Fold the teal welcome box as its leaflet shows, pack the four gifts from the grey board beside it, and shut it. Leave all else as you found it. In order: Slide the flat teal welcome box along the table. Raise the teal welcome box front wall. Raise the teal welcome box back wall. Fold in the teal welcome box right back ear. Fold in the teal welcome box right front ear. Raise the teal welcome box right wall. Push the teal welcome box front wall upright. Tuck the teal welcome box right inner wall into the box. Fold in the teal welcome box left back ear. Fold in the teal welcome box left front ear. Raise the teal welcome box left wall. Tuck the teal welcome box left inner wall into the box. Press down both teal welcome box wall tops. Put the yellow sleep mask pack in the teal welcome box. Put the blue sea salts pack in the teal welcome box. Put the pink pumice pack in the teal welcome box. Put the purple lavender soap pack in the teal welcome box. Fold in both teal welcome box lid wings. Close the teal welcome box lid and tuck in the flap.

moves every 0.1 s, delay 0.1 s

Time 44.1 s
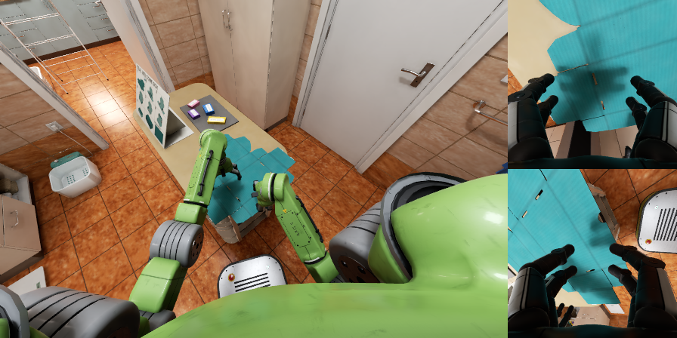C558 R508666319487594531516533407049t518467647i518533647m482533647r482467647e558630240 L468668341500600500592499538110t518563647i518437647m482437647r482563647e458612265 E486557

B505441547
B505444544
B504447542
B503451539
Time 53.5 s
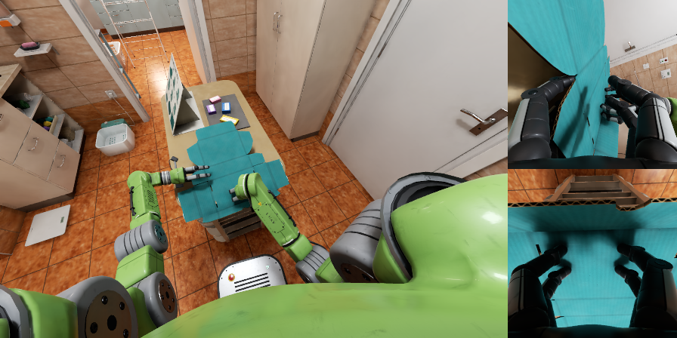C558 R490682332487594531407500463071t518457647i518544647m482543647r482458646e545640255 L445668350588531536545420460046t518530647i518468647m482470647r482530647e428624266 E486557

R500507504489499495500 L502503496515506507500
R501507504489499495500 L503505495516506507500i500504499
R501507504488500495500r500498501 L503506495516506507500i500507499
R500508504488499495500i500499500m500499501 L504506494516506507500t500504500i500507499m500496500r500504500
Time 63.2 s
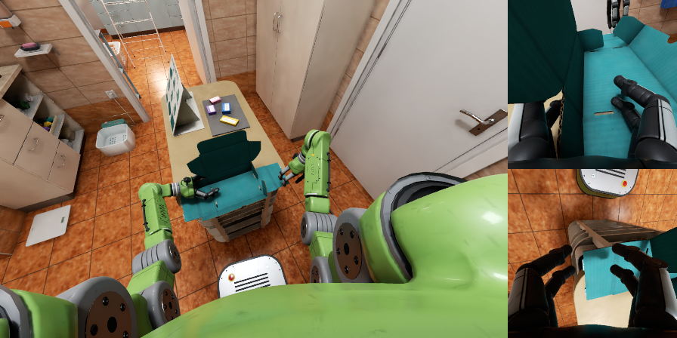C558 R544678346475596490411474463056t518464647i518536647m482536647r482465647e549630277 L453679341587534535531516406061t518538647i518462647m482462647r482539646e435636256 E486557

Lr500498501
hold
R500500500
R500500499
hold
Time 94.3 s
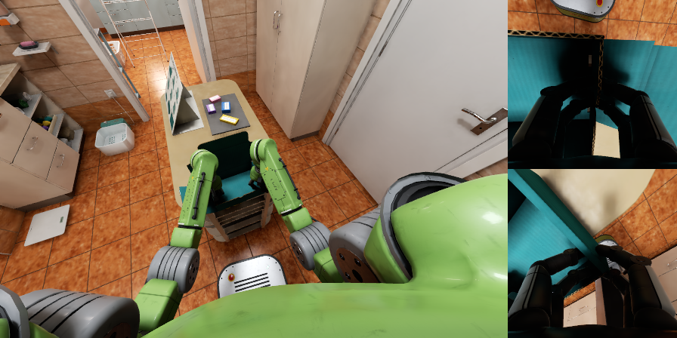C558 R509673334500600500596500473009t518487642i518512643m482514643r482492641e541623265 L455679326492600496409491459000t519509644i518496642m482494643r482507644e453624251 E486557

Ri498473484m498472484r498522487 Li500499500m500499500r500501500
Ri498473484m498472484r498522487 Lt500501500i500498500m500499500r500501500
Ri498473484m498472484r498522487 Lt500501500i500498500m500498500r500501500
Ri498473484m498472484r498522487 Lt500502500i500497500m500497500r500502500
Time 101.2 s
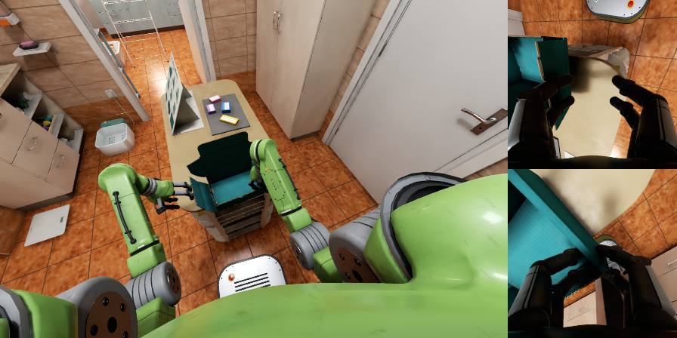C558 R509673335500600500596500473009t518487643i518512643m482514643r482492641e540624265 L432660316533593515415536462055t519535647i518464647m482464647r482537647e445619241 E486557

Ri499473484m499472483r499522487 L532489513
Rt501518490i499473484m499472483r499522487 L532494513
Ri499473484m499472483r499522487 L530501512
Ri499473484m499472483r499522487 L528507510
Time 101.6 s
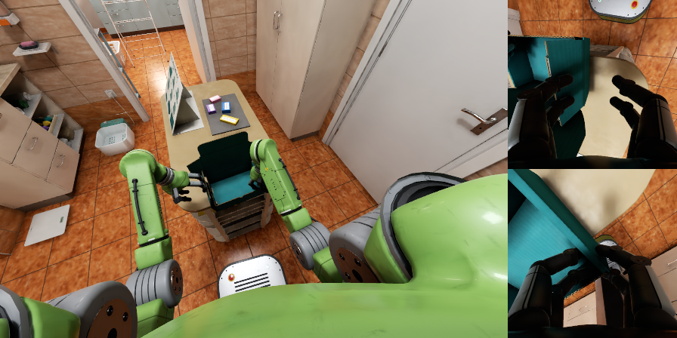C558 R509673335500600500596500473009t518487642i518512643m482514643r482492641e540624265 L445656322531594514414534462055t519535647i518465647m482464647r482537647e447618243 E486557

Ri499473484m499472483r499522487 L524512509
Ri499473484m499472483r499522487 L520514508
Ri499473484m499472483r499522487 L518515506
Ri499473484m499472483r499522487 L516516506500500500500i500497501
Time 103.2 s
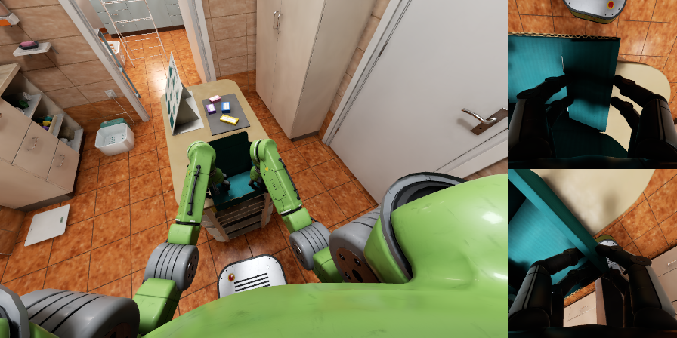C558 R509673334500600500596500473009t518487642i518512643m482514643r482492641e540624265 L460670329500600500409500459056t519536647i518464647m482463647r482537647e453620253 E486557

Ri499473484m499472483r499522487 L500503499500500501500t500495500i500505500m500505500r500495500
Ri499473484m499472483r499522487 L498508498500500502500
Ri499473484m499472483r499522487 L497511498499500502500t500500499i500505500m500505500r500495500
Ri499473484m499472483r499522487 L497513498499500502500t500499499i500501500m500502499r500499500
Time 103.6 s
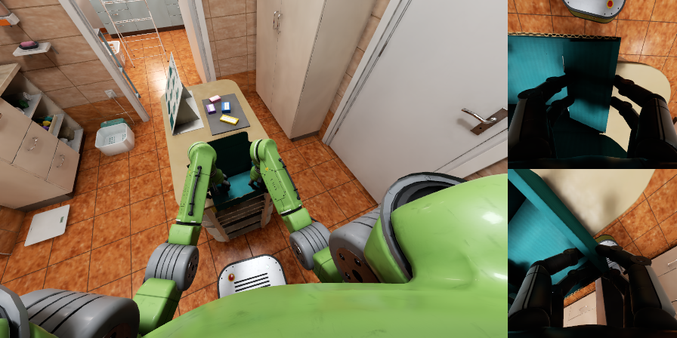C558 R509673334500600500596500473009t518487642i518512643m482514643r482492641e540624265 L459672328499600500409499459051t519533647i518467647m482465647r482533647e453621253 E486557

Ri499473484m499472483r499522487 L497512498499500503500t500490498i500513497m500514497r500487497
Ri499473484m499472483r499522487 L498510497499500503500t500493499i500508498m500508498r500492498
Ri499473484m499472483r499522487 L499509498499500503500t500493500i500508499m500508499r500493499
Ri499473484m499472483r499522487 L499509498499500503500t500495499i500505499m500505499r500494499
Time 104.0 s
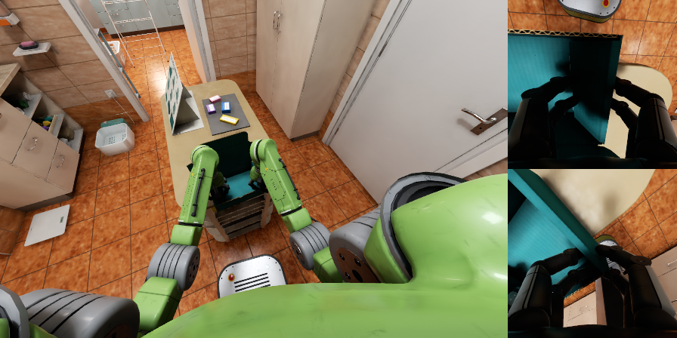C558 R509673334500600500596500473009t518487642i518512643m482514643r482492641e540624265 L458676328495600498409495460038t519528646i518474645m482473645r482527645e453622253 E486557

Ri499473484m499472483r499522487 L498508498499500501500t500493499i500507499m500507499r500491499
Ri499473484m499472483r499522487 L498505498501500497500t500492498i500507499m500508499r500489498
Ri499473484m499472483r499522487 L497504497503500494500t500491498i500508499m500508499r500489498
L497504497503500493500t500491498i500509498m500509498r500488497
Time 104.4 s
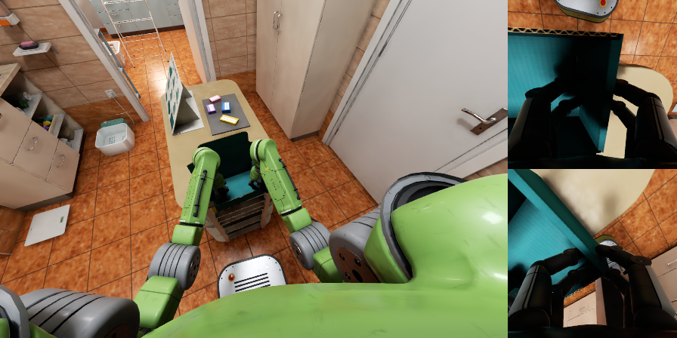C558 R509673335500600500596500473009t518487642i518512643m482514643r482492641e540624265 L457679327496600498409495459027t519522645i518480644m482479645r482522645e452624252 E486557

L497503497503500492500t500491498i500510498m500510497r500488497
L496501497504500491500t500491498i500511497m500511497r500488497
L496501497504500490500i500513496m500513496r500488497
L496501497504500490500t500492498i500515495m500515495r500488497
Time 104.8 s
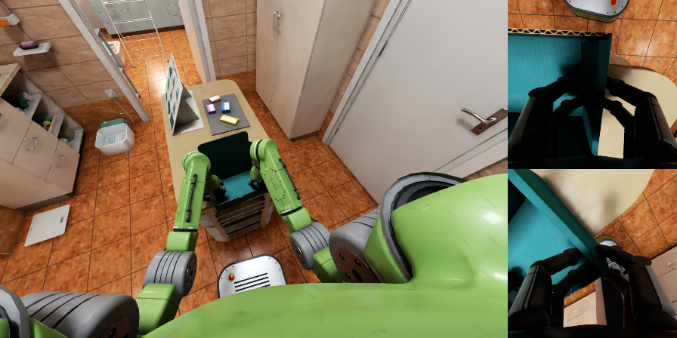C558 R509673335500600500596500473009t518487642i518512643m482514643r482492641e540624265 L455679327507600503409508460020t519517644i518481645m482480645r482516644e450625248 E486557

L496501497504500493500i500517493m500517493r500488496
L497500498502500496500t500493497i500519492m500519492r500488496
Lt500493497i500521491m500520491
L499499499t500493498m500519492r500488496
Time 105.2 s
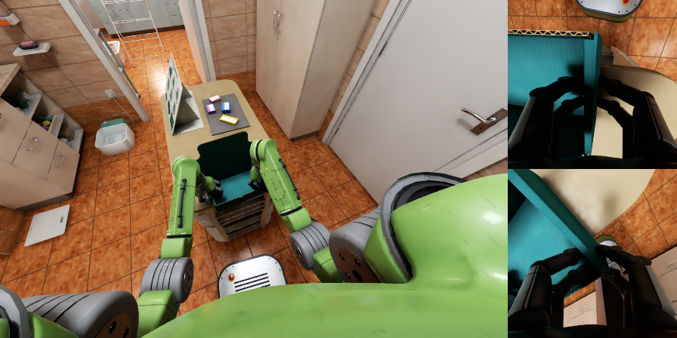C558 R509673335500600500596500473009t518487642i518512643m482514643r482492641e540624265 L455679326516599506410517460013t519513643i518485644m482484644r482513643e449626246 E486557

L500499499499500504500t500493497m500515493r500488495
L502500499496500511500t500489497i500514495m500514495r500483494
L503500500493500515500t500488496i500515494m500515494r500482493
L503500500493500516500t500487495i500516493m500516493r500481492
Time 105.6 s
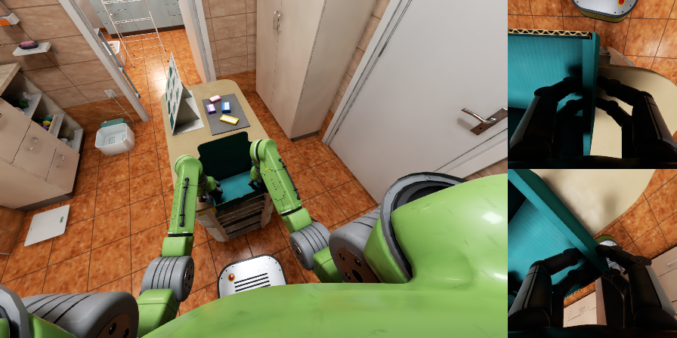C558 R509673335500600500596500473009t518487642i518512643m482514643r482492641e541624265 L454679326506600503409506459005t519511643i518491642m482490642r482510643e451625249 E486557

L503501500495500512500t500487494i500518491m500518492r500480490
Lt500486493i500519491m500518491r500479489
L500501499499500501500t500485492i500519490m500519491r500477488
Lt500484492i500520490r500476487
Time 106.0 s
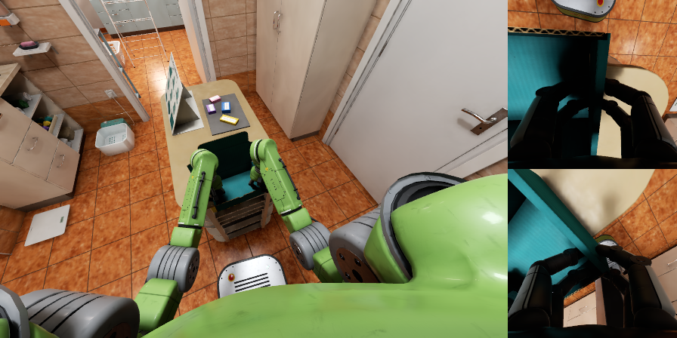C558 R509673335500600500596500473009t518487642i518512643m482514643r482492641e540624265 L454679326492600496409491459004t519511644i518492642m482491642r482510644e452623252 E486557

Lt500483491i500521489m500521490r500475486
R500496499 L500497499t500482490i500522488m500522489r500474485
R499491499 L500492499t500481490i500523487m500523488r500473484
R496490500 L497490502500501500500
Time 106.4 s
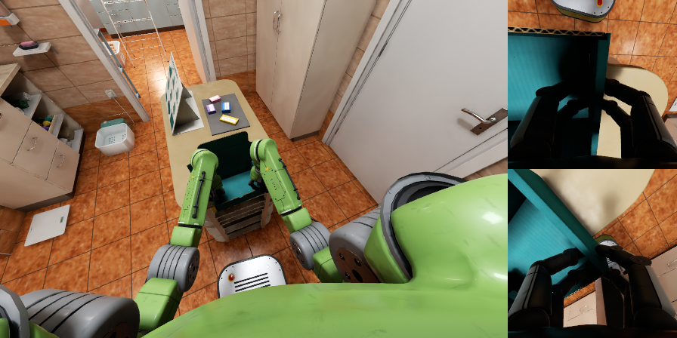C558 R509672334500600500596500473009t518487642i518512643m482514643r482492641e540624265 L455679326492600496409491460004t519511644i518491642m482491642r482510644e452623252 E486557

R492492502500502500500 L493492506500502500500t500480488i500525486m500524486r500471482
R486494505500504500500 L487494512500504500500t500479487i500526485m500525485r500470481
R480496507500505500500 L480497518500506500500t500478487i500527484m500526485r500469480
R476498508500506500500 L476498521500507500500m500527484r500468479
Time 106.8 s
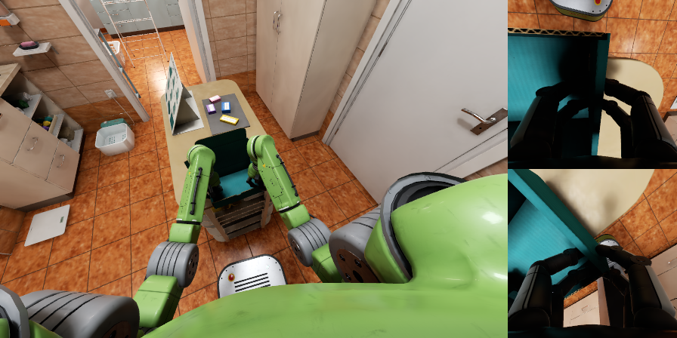C558 R505669336500600500595500469009t519487642i518512643m482514643r482492641e537622270 L450676330492600496407491464003t519511644i518492642m482491642r482510643e451622257 E486557

R475498509500507500500 L476498522501506500500
R476498508501507501500 L476497522501506500500
R476498507501506501500 L477497521501507500500
R482498505501504501500 L483498516501505500500
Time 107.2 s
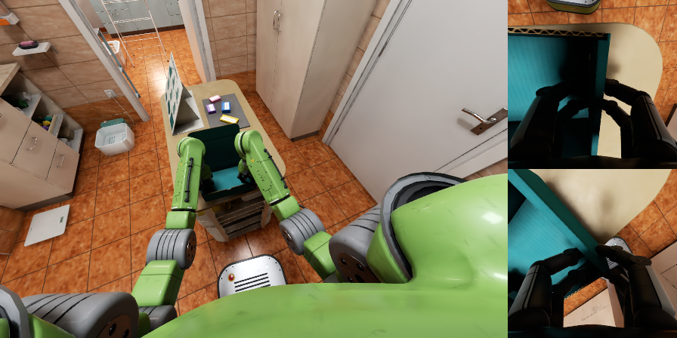C558 R495669340500600500592500460009t519487642i518512643m482514643r482492641e532622275 L440675339492600497404491472003t519511644i518492642m482491642r482510643e448620265 E486557

R492498502 L492498507
R499499499500501500500 L499498501501501501500
hold
hold
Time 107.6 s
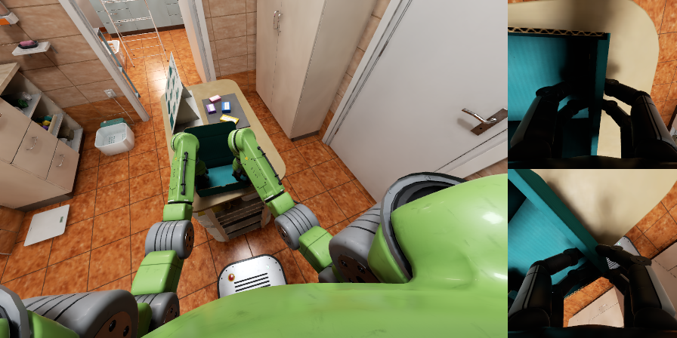C558 R492668341501600499590499457009t519487642i518512643m482514643r482492641e531622277 L437675342492600498403491476003t519510644i518492642m482491642r482510643e448620267 E486557

hold
hold
Lt500477486m500526485
Le499503503
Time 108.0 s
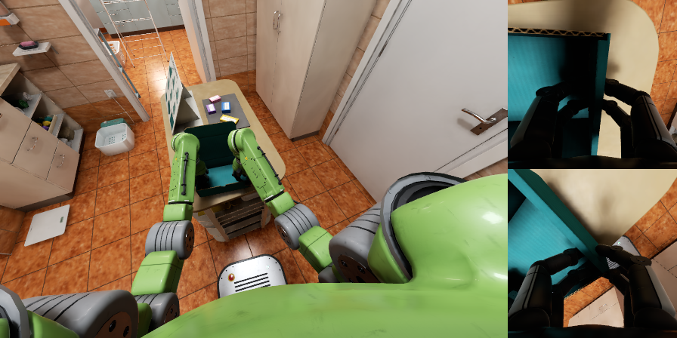C558 R492668341500600500590499457009t519487642i518512643m482514643r482492641e531622277 L437675342491600498403491476003t519510644i518492642m482491642r482510643e448620267 E486557

hold
hold
hold
B500498502
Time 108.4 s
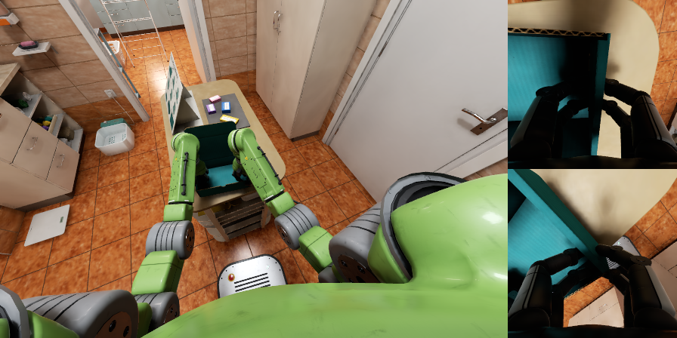C558 R492668341500600500590500457009t519487642i518512643m482514643r482492641e531622277 L437675342492600498403491476003t519510644i518492642m482491642r482510643e448621267 E486557

B500494505
B500490508
B500487511
B501483514
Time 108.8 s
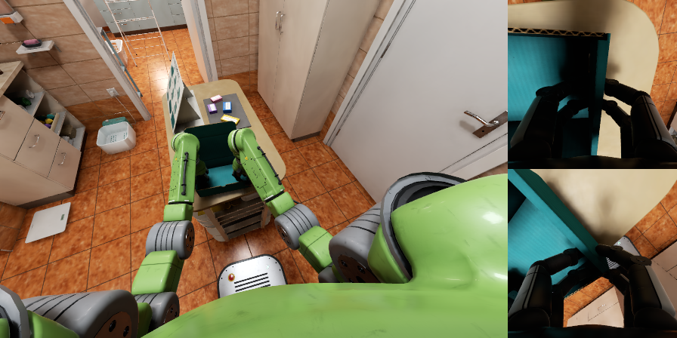C558 R492668341501600500590499457009t519487642i518512643m482514643r482492641e532622277 L437675342492600498403491476003t519510644i518492642m482491642r482510643e448621267 E486557

B501480518
B501476521
B501473524
B501469527
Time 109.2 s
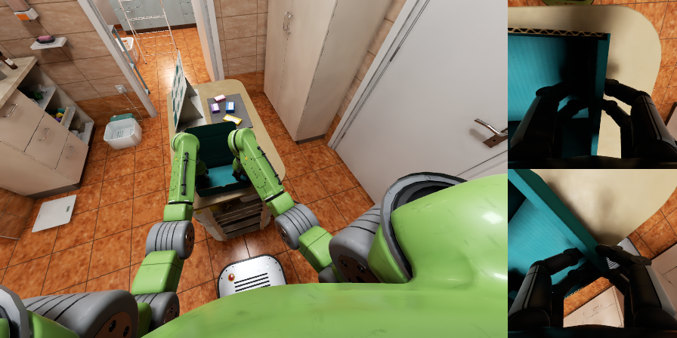C558 R492668341501600500590499457009t519487642i518512643m482514643r482492641e532622277 L437675342492600498403491476003t519510644i518492642m482491642r482510643e448621267 E486557

B501466530
Li500526485m500526486r500468478 B502463532
B502460535
B502456538
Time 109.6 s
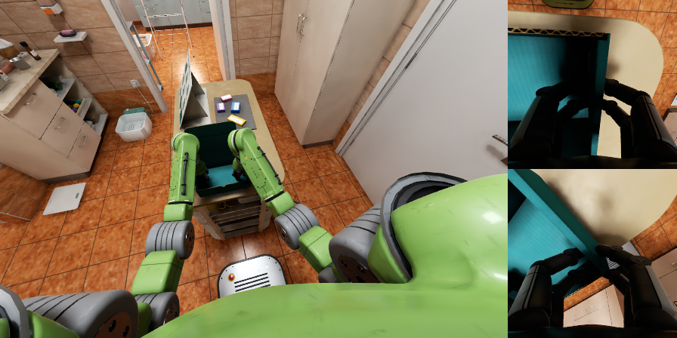C558 R492668341500600500590499457009t519487642i518512643m482514643r482492641e531622277 L437675343492600498403491476003t519510643i518492642m482491642r482510643e448621267 E486557

B503453541
B503451543
B503448545
B503445547
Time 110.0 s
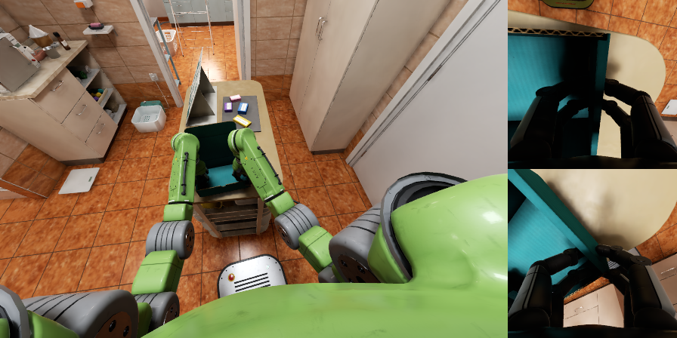C558 R492668341500600500590499457009t519487642i518512643m482514643r482492641e531622277 L437675343492600498403491476003t519510643i518492642m482491642r482510643e448621267 E486557

B504443550
B504441552
B504439553
B504437555
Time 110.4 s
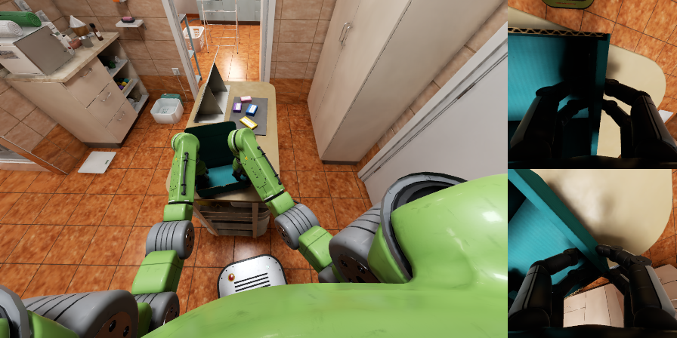C558 R492668341500600500590499457009t519487642i518512643m482514643r482492641e531622277 L437675343492600498403491476003t519510643i518492642m482491642r482510643e448621267 E486557

B504436557
B505434558
Lt500477485i500526486r500467477 B505432559
B505431560
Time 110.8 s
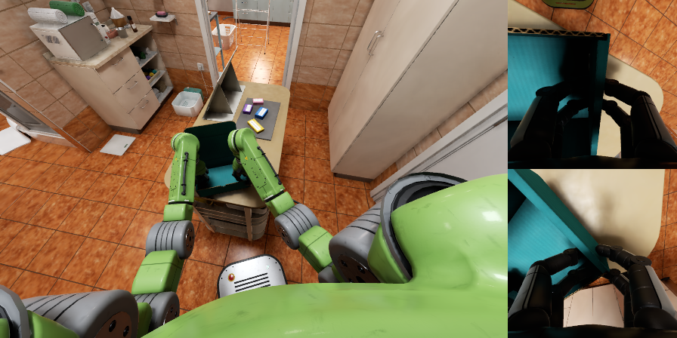C558 R492668342500600500590499457009t519487642i518512643m482514643r482492641e531622278 L437675343492600498403491476003t519510643i518491642m482491642r482510643e448621268 E486557

B505430561
B505429562
B505428563
B506428563
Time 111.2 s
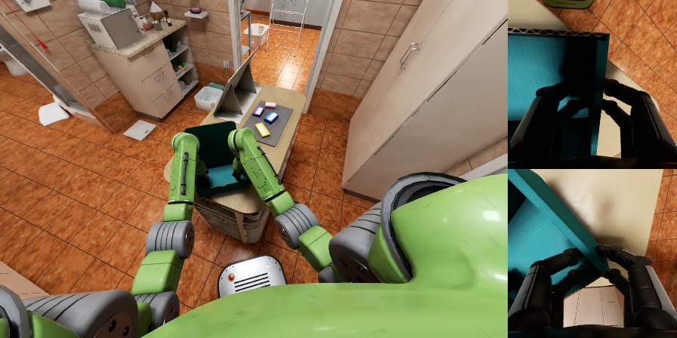C558 R492668341500600500590499457009t519487642i518512643m482514643r482492641e531622277 L436675343492600498403491476003t519510643i518491643m482491643r482510643e448621267 E486557

B506428563
B505428563
B505428563
B505428563
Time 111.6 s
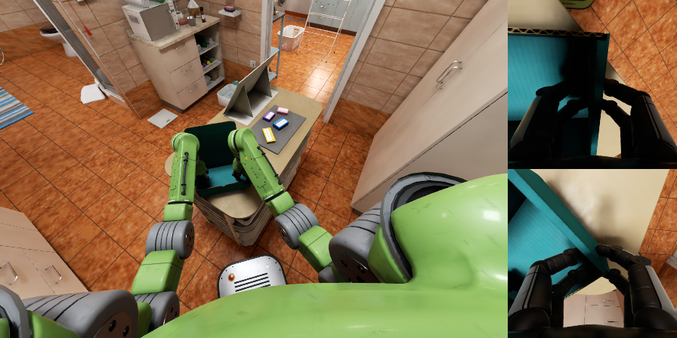C558 R492668341500600500590499457009t519487642i518512643m482514643r482492641e531622277 L436675343492600498403491476003t519510643i518491643m482491643r482510643e447621267 E486557

B505429563
B505429562
B506430561
Lt500477485m500525487 B505431560
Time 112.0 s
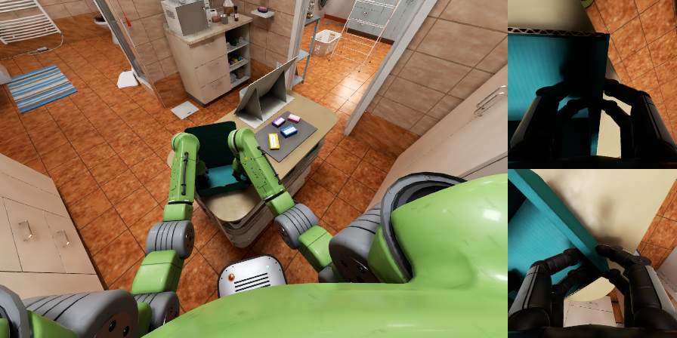C558 R492668342500600500590500457009t519487642i518512643m482514643r482492641e531622278 L436675343492600498403491476003t519510643i518491643m482491643r482510643e447621268 E486557

B505433559
B505434557
B505436556
B504437555
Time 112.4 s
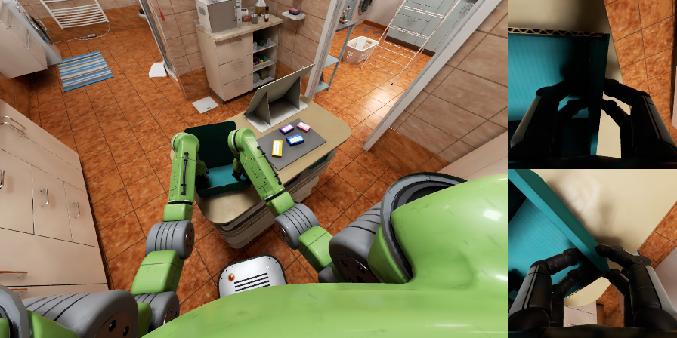C558 R492668341500600500590500457009t519487642i518512643m482514643r482492641e531622277 L436675343492600498403491476003t519510643i518491643m482491643r482510643e447621267 E486557

B504440553
B503442551
B503444549
B503446547
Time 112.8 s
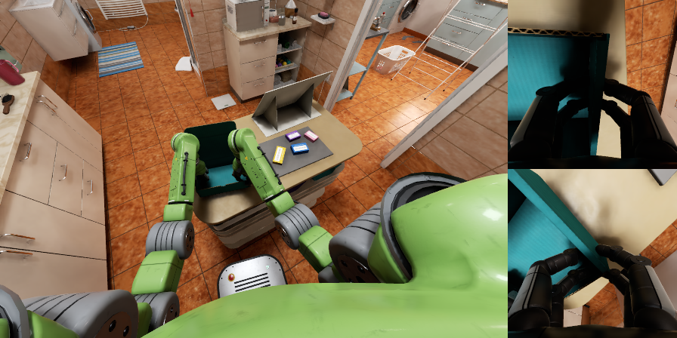C558 R492668341500600500590500457009t519487642i518512643m482514643r482492641e531622277 L436675342492600498403491476003t519510643i518491643m482491643r482510643e447621267 E486557

B503448545
B503451543
B503454540
B502458537
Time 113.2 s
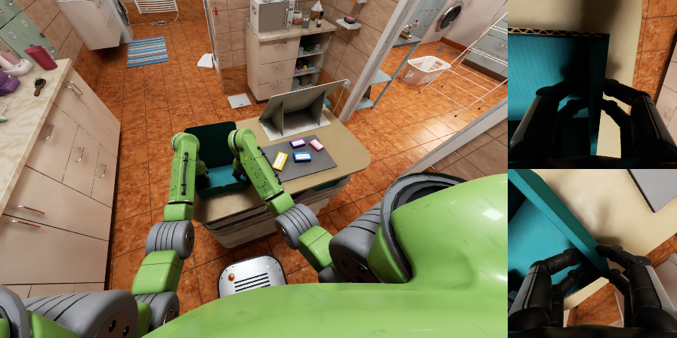C558 R491668341500600500590500457009t519487642i518512643m482514643r482492641e530622277 L436675342492600498403491476003t519510643i518491643m482491643r482510643e447621267 E486557

B502461535
B502463532
B501466529
B501470526
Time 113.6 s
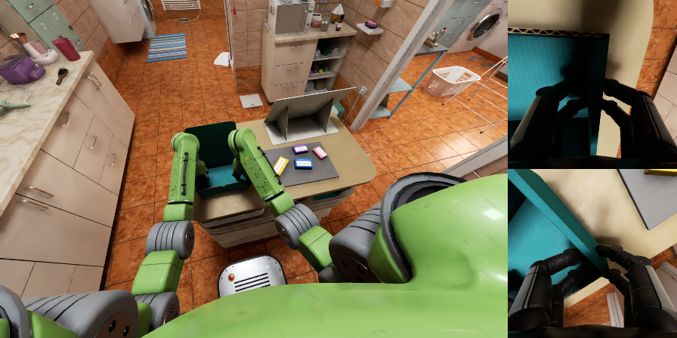C558 R492668341500600500590499457009t519487642i518512643m482514643r482492641e531622277 L436675342492600498403491476003t519510643i518491643m482491643r482510643e447621267 E486557

B501474523
B501477520
B500481517
B501484514
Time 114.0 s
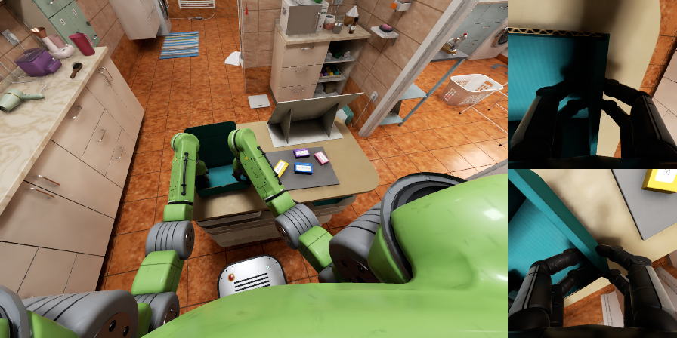C558 R492668341500600499590500457009t519487642i518512643m482514643r482492641e531622277 L436675342492600498403491476003t519510643i518491643m482491643r482510643e447621267 E486557

B501488511
B500491507
B500495504
hold
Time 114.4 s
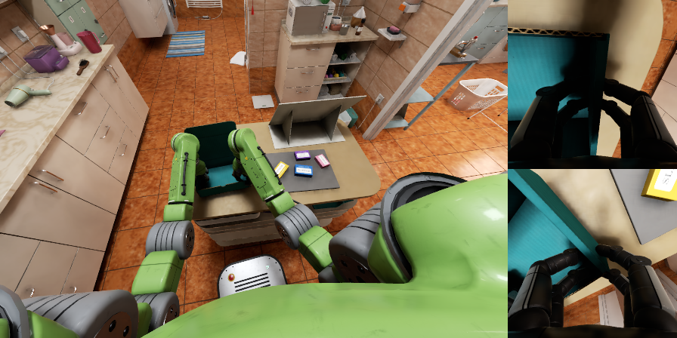C558 R492668341500600499590500457009t519487642i518512643m482514643r482492641e531622277 L436675342492600498403491476003t519510643i518491643m482491643r482510643e447621267 E486557

hold
hold
R500504499 L500504499
R501508499 L501508499
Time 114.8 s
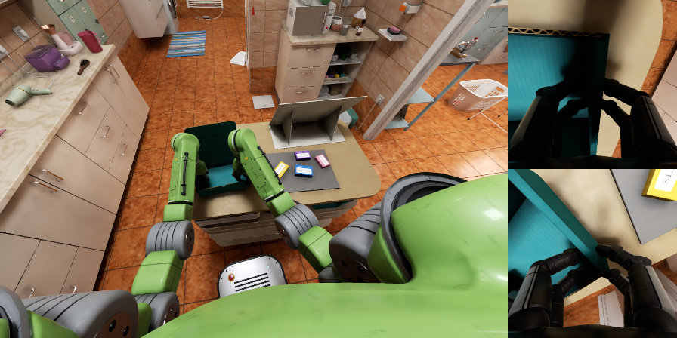C558 R492669341500600500590499457009t519487642i518512643m482513643r482492641e531622277 L437676342492600498403491476003t519510643i518491643m482491643r482509643e448621267 E486557

R501511499 L501510499
R500510499t500514493i500479489m500478489r500517491 L500510499t500482489i500520490m500519491r500474483
R500505499t500505498i500492497m500492497r500506497 L500506499t500493497i500507498m500507498r500490496
R500501499t500499500i500501500m500501500r500499500 Lt500501500i500500501m500500501r500501500
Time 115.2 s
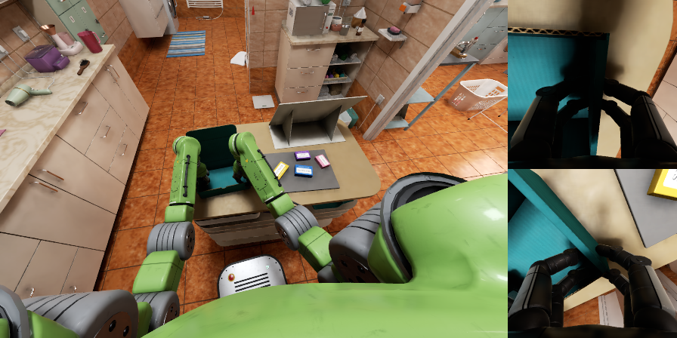C558 R492673341500600500590500457009t518487643i518512643m482514643r482492641e531624277 L436679343492600498403491476004t519510643i518491643m482490643r482510643e447622267 E486557

Rt500499500i500501500 Lt500501500i500499500m500499500r500501500
Rt500498500i500502500m500502500r500498500 Lt500501500i500498500m500498500r500501500
Rt500498500i500502500m500502500r500498500 Lt500501500r500501500
Rt500496500i500503500m500504500r500496501 Lt500506501i500493501m500493501r500507501
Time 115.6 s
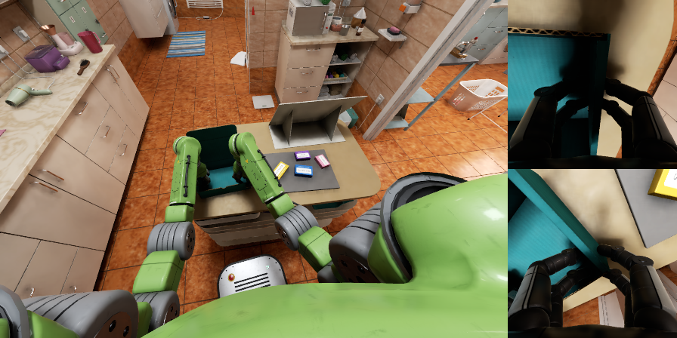C558 R492673341500600500590500457015t518484643i518515644m482516643r482490641e531624277 L436680343491600498403491476009t519513644i518488643m482488643r482512644e448622267 E486557

Ri500503500r500496501 Lt500512502i500487502m500487502r500513502
Rt500499500m500503500 Li500487502m500488502
Rt500500501i500503501m500502501r500496501 Li500491502m500492502
Rt500497502i500505502m500504502r500492503 Lt500503501
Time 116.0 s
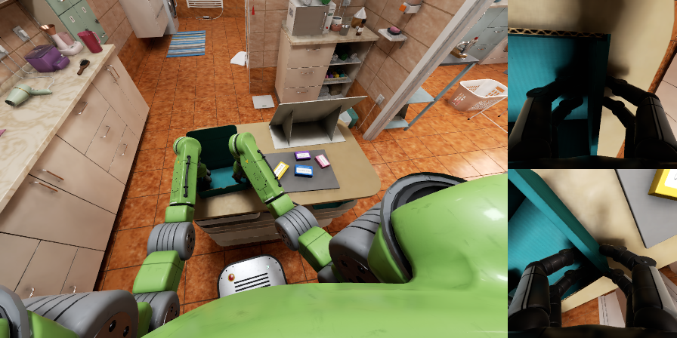C558 R492673341500600500590500457020t518482643i518518644m482520644r482486642e531624276 L436680342491600498403491476032t519524646i518476646m482476646r482524646e448622267 E486557

Rt500495503i500506502m500505502r500491503 Lm500498501r500502501
Rt500494502i500506502m500505502r500492503
Rt500496502r500495502
Rt500497501i500503501r500497501
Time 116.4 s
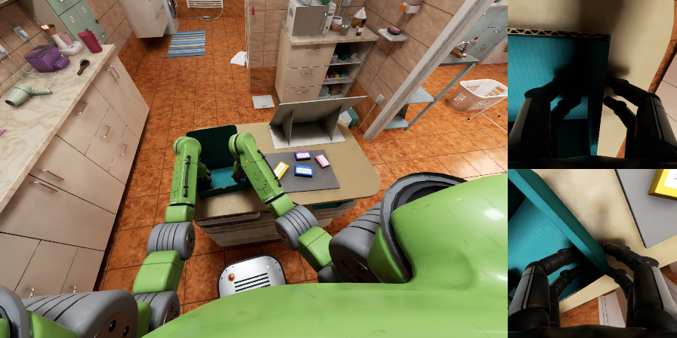C558 R492673341500600500590500457034t518475646i518525646m482525646r482476646e531624276 L436680342491600498403491476035t519526646i518475646m482474646r482526647e448622267 E486557

Rr500498501
hold
Rm500501500
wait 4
L500498499
hold
hold
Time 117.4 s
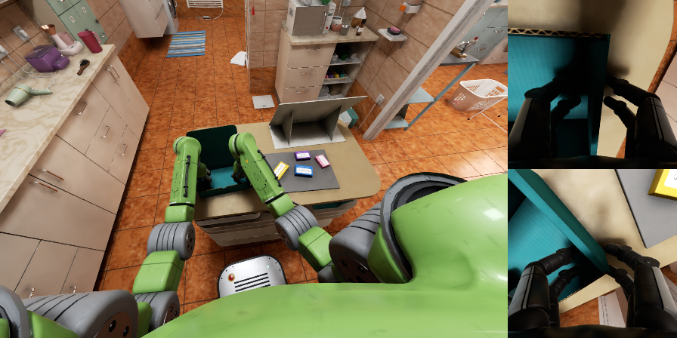C558 R492673341500600500590500457035t518474647i518526647m482526646r482474647e531624276 L436680342491600498403491476035t519526646i518475646m482474646r482526647e448622267 E486557

L501500499
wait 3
R500498498
hold
L500499499
R501500499
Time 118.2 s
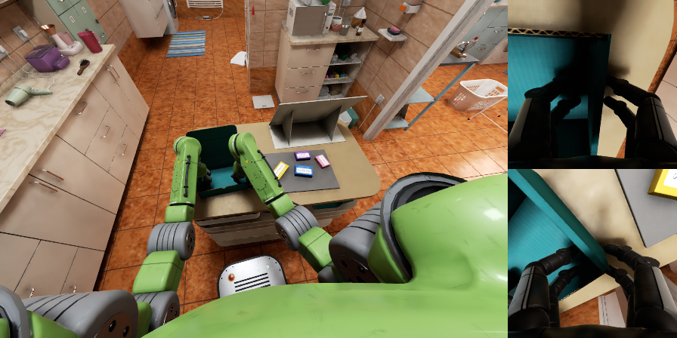C558 R492673341500600500590500457035t518474647i518526647m482526646r482474647e531624276 L436680342491600498403491476035t519526646i518475646m482474646r482526647e448622267 E486557

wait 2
R500489499 L500482499
R500479499 L500465499
R501476499 L500459499
R502480501 L498464498500500499500
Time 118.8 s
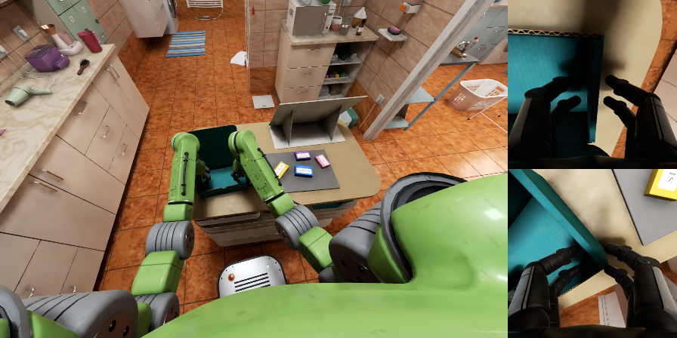C558 R492667341500600500590500457035t518474647i518526647m482526646r482474647e531621277 L436671342491600498403491476035t519526646i518475646m482474646r482526647e448618267 E486557

R504486507500501500500 L492476498500501496500
R506492512500502500500 L486489498501501494500
R506497513 L485498499501500494500
R505501511500501500500 L488501499501500496500
